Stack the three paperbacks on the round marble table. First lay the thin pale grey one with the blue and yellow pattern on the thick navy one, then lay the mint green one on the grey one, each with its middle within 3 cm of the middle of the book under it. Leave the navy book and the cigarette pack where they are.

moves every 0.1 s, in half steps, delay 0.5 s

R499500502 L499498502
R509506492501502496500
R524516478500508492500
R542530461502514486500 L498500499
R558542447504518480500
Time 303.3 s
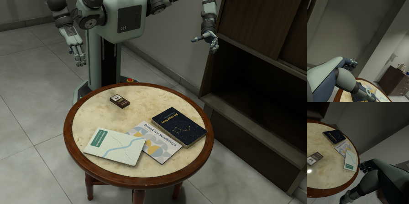C538 R438636487500600501565500424081t513490603i518589604m503590605r489590602e455561546 L564631528431513429429506570081t513510603i518411604m503411605r489410602e575589632

R569550440503520476500
R572552437503522476500e525540447
R575552435503522476500e529544448
R575552435502522473500e528546452
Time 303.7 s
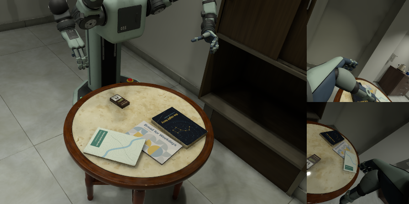C538 R442638484504600501561498421081t513490603i518589604m503590605r489590602e456562544 L564631528431513429429506570081t513510603i518411604m503411605r489410602e575589633

R575552435502524473500
R575554435504524474500
R577552436504522474500
R575552435501522475500
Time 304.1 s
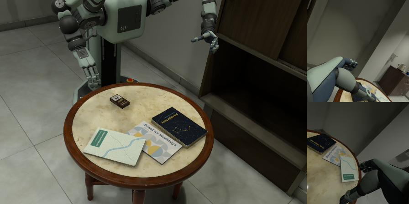C538 R457649470521598503548493412081t513490603i518589604m503590605r489590602e460568534 L564631528431513429429506570081t513510603i518411604m503411605r489410602e575589632

R575552435501524475500
R577552436504524474500
R577552436504522474500
R575552435503522476500e518570470
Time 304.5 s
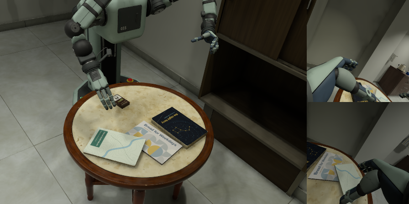C538 R474661456539592501530489405081t513490603i518589604m503590605r489590602e465579524 L564631528431513429429506570081t513510603i518411604m503411605r489410602e575589633

R572552437503524476500e517574472
R571554441503524476500
R558548449502520480500
R542538461500514485500
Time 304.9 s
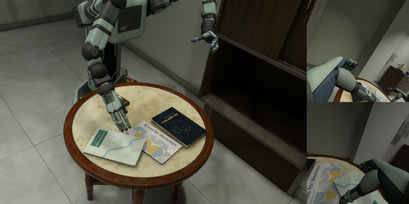C538 R491672441555583496512488401081t513490603i518589604m503590605r489590602e469590517 L564632528431513429429506570081t513510603i518411604m503411605r489410602e575589633

R527522475499510491500
hold
hold
R499498502500500500500
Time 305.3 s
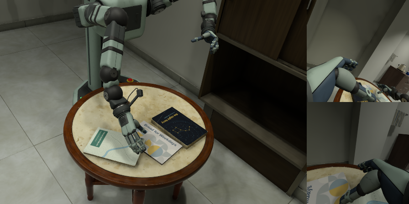C538 R508684428567573489494491401081t513490603i518589604m503590605r489590602e471605510 L564632528431513429429506570081t513510603i518411604m503411605r489410602e575588633

hold
hold
R497504501
R496514501
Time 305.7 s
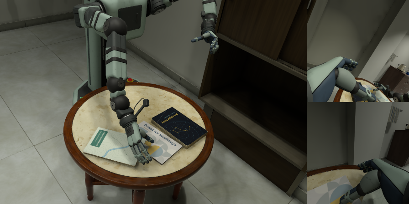C538 R512688423570569485487491401081t513490603i518589604m503590605r489590602e471614507 L564632528431513429429506570081t513510603i518411604m503411605r489410602e575588633

R494524500
R493530502
R495528503
R497522501
R499518504
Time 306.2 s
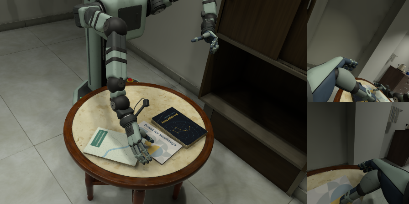C538 R513688423570569485487492401081t513490603i518589604m503590605r489590602e471614507 L564631528431513429429506570081t513510603i518411604m503411605r489410602e575588633

R501516504t496501500
Rt494502500
Rt492502500r498500500
hold
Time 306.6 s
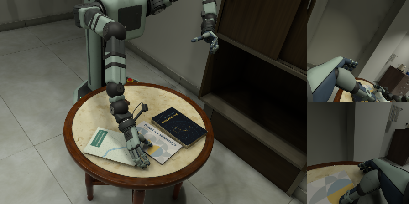C538 R512694423571569485487491401081t514489603i518589604m503590605r489590602e470618506 L564631528431513429429506570081t513510603i518411604m503411605r489410602e575588633

R499510502t490503501r497499500
R497504503t489504501
R492500506t489504500r497499501
R483498507497500501500t489503500
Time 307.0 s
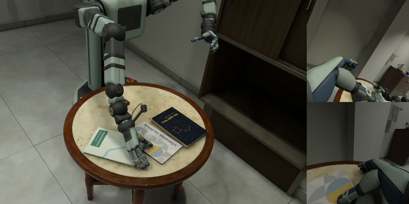C538 R511694423571569485488491401081t518488603i518589604m503590605r491590602e470619506 L564631528431513429429507570081t513510603i518411604m503411605r489410602e576589632

R475500505497502501500t489502500
R472502504497504501500 L497498501
R464504501497506501500t491501499
R456504499499508502500
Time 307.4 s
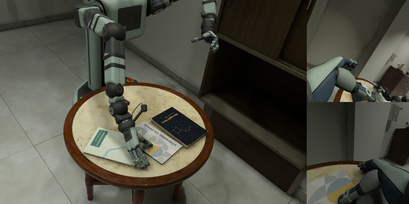C538 R511694423571569485488492401081t516489603i518589604m503590605r490591601e470619506 L564632528431513429429506570081t513510603i518411604m503411605r489410602e576589632

R451506497497510501500r501500500e497500497
R444510497492510504500
R442512499492510506500
R439512500492512506500
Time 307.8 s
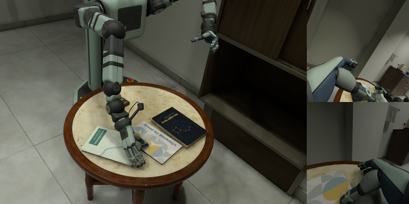C538 R507693424571569483485491401081t512490604i518589604m503590605r488590603e470616506 L564631528431513429429506570081t513510603i518411604m503411605r489410602e575589633

R439512502492514504500
R442506503495512503500t494501499
R442506505497512503500
R440506504499512502500t493501499
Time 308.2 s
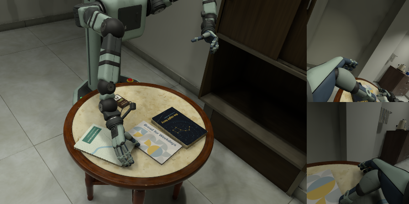C538 R497693423569569476479488403081t515489603i518589604m503590605r489590603e469614506 L564631528431513429429506570081t513510603i518411604m503411605r489410602e576588633

R440506504499512502500t492501499
R441504507499512502500r500500499
R445506508499512502500e492498498
R450506507499510502500e495504496
